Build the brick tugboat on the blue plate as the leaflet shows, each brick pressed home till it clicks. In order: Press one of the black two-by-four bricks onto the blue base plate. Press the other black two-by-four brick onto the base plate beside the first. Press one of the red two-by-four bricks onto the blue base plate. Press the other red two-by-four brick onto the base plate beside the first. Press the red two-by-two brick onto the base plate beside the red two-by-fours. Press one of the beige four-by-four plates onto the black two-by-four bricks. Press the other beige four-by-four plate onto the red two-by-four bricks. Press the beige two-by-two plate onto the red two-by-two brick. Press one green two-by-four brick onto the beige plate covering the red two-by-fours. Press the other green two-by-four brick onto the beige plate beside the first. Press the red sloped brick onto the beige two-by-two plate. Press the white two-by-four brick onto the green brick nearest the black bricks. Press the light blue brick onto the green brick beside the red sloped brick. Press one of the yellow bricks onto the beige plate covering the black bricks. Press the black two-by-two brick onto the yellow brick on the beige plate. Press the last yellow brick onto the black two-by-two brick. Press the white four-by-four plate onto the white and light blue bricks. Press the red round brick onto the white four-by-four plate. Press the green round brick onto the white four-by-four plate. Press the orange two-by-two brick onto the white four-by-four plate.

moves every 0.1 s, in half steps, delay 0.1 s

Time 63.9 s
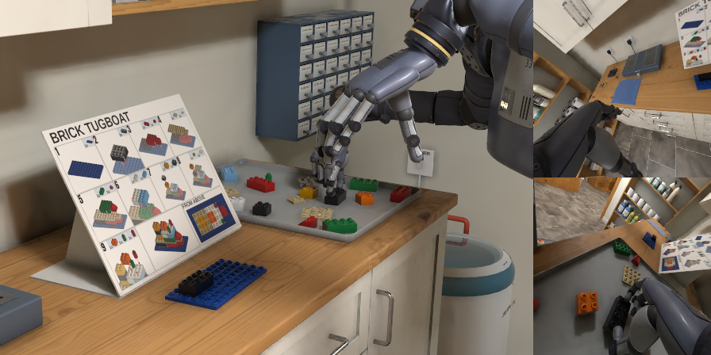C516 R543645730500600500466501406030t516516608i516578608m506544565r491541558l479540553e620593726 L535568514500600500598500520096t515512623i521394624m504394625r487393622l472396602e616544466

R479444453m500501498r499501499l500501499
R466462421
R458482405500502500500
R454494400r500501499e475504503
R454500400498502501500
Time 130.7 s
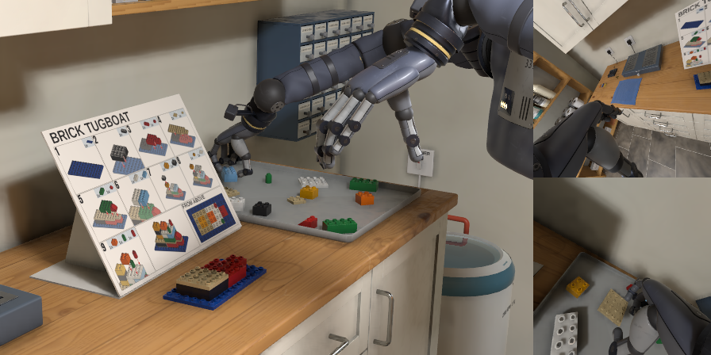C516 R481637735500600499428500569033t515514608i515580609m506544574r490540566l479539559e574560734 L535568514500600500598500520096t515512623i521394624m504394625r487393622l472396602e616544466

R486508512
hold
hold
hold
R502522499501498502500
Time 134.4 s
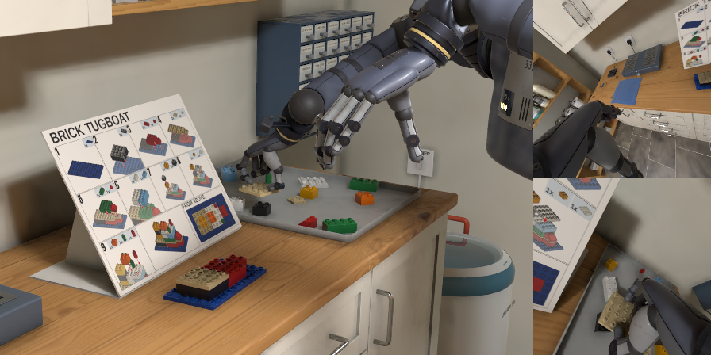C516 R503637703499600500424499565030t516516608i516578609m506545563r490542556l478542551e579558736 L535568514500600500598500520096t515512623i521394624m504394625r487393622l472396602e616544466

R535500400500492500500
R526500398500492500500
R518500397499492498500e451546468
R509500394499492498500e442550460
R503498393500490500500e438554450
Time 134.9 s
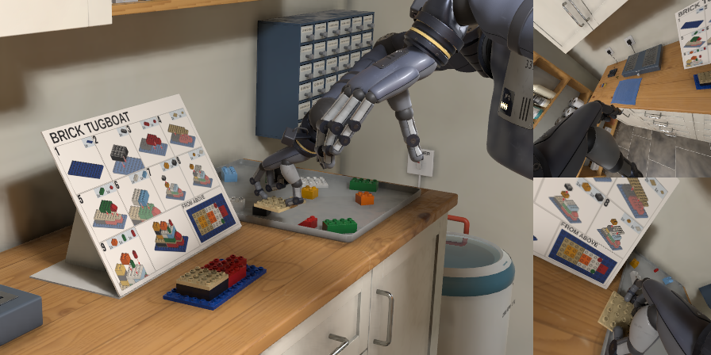C516 R509636678499600500420500560030t516516608i516578609m506545563r490542556l478542551e571566731 L535568514500600500598500520096t515512623i521394624m504394625r487393622l472396602e616544466

R496500393500490500500e437556442
R487498394499492498500
R479498397499492498500
R473498399500492500500
R466500399500492500500
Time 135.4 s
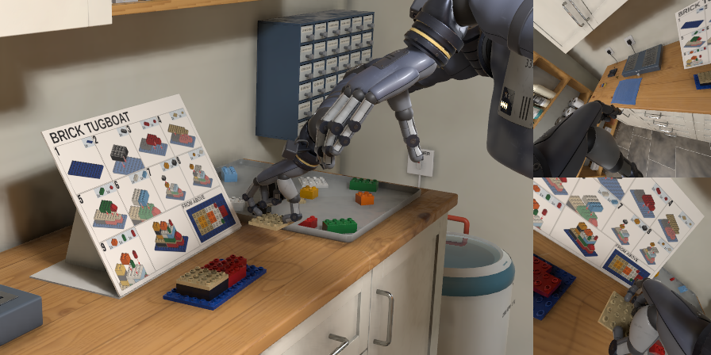C516 R506636649500600500415500553030t516516608i516578609m506545563r490542556l478542551e554581715 L535568514500600500598500520096t515512623i521394624m504394625r487393622l472396602e616544466

R460500401500492500500e445524414
R455498405500492500500e447514415
R450498408500492500500e455510415
R448500412498492501500e462506414
R447500417498494501500
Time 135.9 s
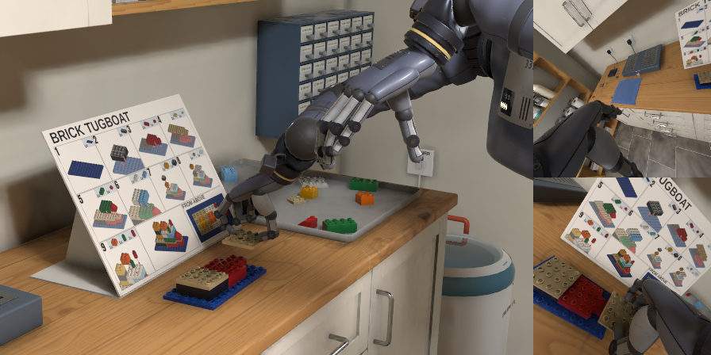C516 R494636623501600500411500547030t516516608i516578609m506545563r490542556l478542551e539588691 L535568514500600500598500520096t515512623i521394624m504394625r487393622l472396602e616544466

R457508435498494501500
R468516454
R482514478
hold
hold
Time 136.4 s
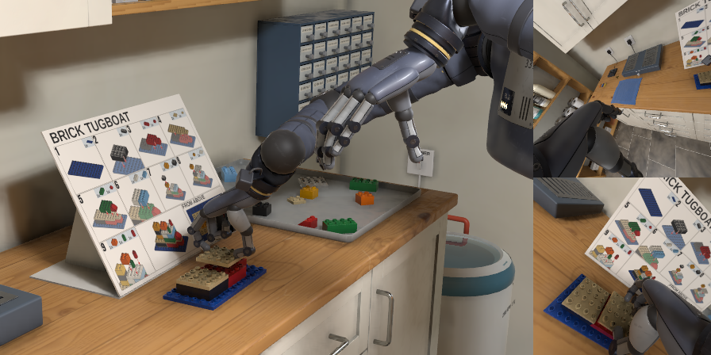C516 R485638609500600500410500544030t516516608i516578609m506545563r490542556l478542551e534589675 L535568514500600500598500520096t515512623i521394624m504394625r487393622l472396602e616544466

hold
hold
hold
R502512499
R502522499
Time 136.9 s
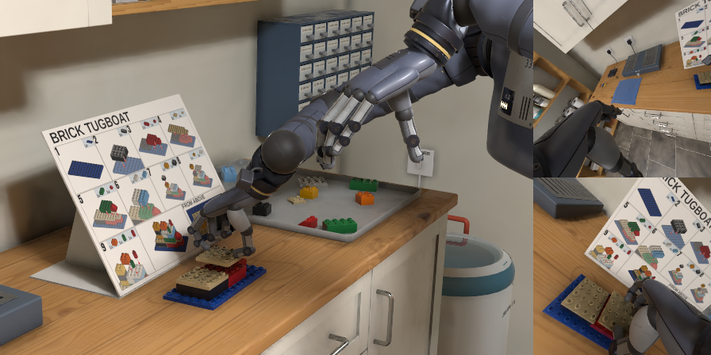C516 R485639610500600499410500544030t516516608i516578609m506545563r490542556l478542551e534589676 L535568514500600500598500520096t515512623i521394624m504394625r487393622l472396602e616544466

R500522500
R499514498500498500500
hold
R500506500
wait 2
R501516502499500496500t500506499i500494499
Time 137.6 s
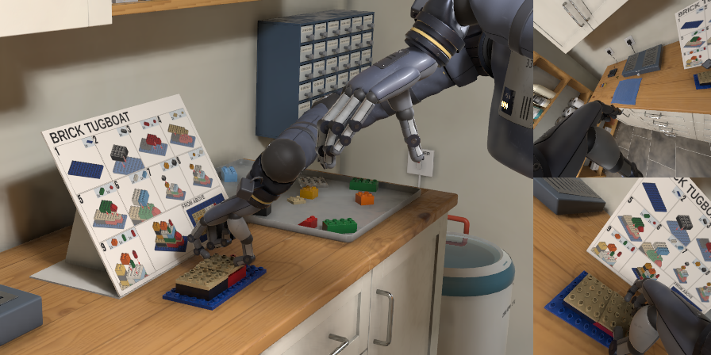C516 R485642609500600499410500543030t516516608i516578608m506545563r490542556l478542551e535590675 L535568514500600500598500520096t515512623i521394624m504394625r487393622l472396602e616544466

R501528502497500492500t500499500i500499500
R502538503498500490500t500500501i500500501
R502546503498500490500
R504552502498500487500i500500503
R505556504
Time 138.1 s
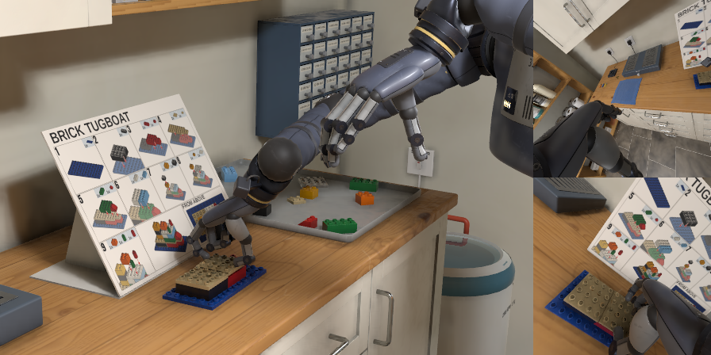C516 R485643609503600496410504543031t516516607i516578606m506545563r490542556l478542551e536591675 L536568514499600500598501520096t515512623i521394624m504394625r487393622l472396602e616544466

R505556504505498497500t500500502i500500505e506512498
R505550504508498504500i500500506e505512497
R505550504510500510500i500500506e508516494
R505552504510500510500t500499503i500500506
R503552505508498504500
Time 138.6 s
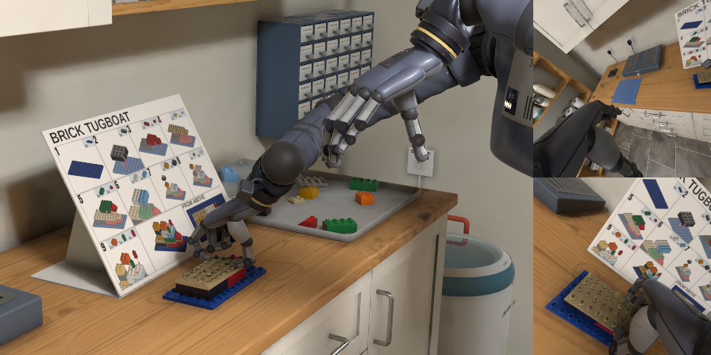C516 R485643609497600499410497544030t515517607i516579608m506545563r490542556l478542551e536591675 L537568514499600500598501520096t515512623i521394624m504394625r487393622l472396602e616544466

hold
Rt501497504
hold
Rt501496505
Ri501499503
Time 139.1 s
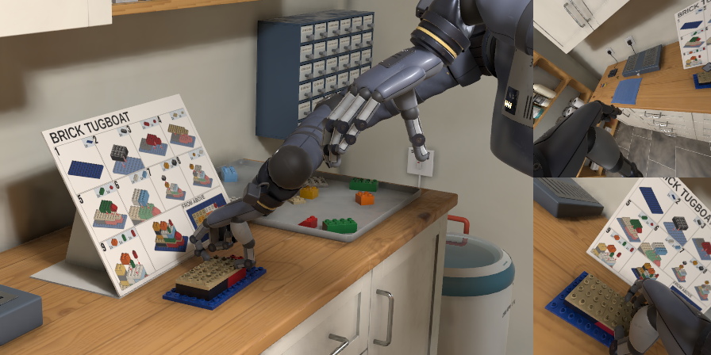C516 R485643609494600500410495543030t515517607i515579610m506545563r490542556l478542551e536591675 L537568514499600500598501520096t515512623i521394624m504394625r487393622l472396602e616544466

R502552506t501493508i501501505
R501544504503500493500
R501534504501500492500t501492508i501502506
R500528503501498492500
R500520503501498492500i500503504
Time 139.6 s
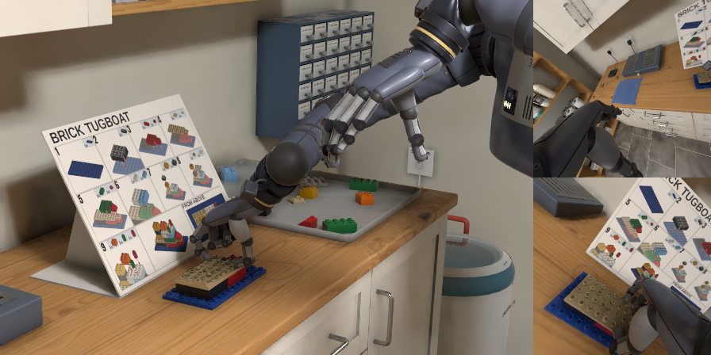C516 R485642609497600500410498543029t516517611i516577613m506545563r490542556l478542551e535590675 L536568514500600500598500520096t515512623i521394624m504394625r487393622l472396602e616544466

R501504502t500491504i500505503
R502492499t500491502i499506501
R502492499t500495500i499506501m500499511r500498510l501497509
R500492500t499506497i499499499m500499510r500498509l501497508
R501496502t499511497i500493498m500499506r500499505l501499505
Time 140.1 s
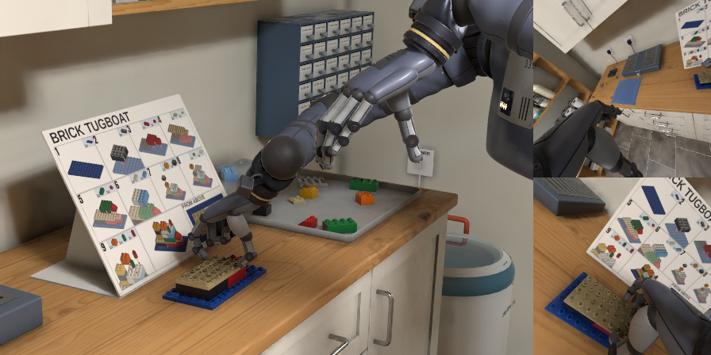C516 R485641609500600500410500543040t516508614i516583615m506543568r490540561l479540555e535590675 L535568514500600500598500520096t515512623i521394624m504394625r487393622l472396602e616544466

Rt499503497i499499496m500500503r500500503l500500503
R501498504t500501500i500499500r500500501l500500501
R506484523500504500500t501500495i501500494r500500502
R515470546500508500500
R524476576499512498500t501502496e514486566
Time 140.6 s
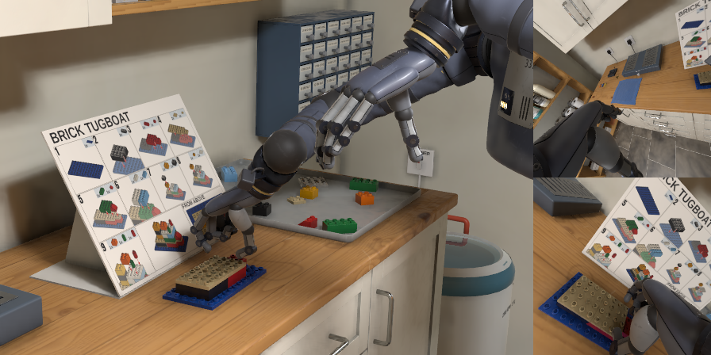C516 R486638613500600500411500545030t515516610i516578611m506543574r490540566l479539559e535589677 L535568513500600500598500520096t515512623i521394624m504394625r487393622l472396602e616544466

R530492599499516498500t501504498i500497499e527488584
R534500608500518500500t500502500i500498500e536490590
R534502608500518500500t500505499i500494499m500500498r500500498l500500499e542488588
R534502608500516500500t500501500i500499500m500500501r501500500l501500500e548484586
R534502608502516499500t501505499i501495499m500500499r500500499l501500499e551478584
